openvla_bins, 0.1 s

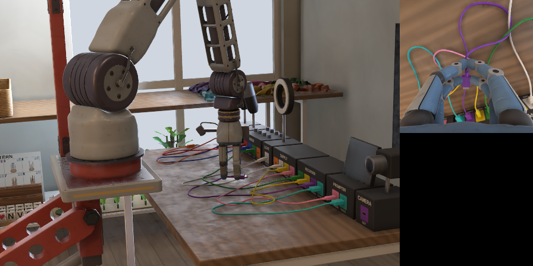R 85 112 1753, 4 98 21, 10 -21 97, 0, tips 19 -4 147, 18 6 147, -18 14 146, -18 -15 145. Base. Camera 527, -3 -98 -20

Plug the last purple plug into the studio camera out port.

132 131 112 128 128 128 0 128 128 128 128 128 128 128 128 128 128 128 128 128 128 128
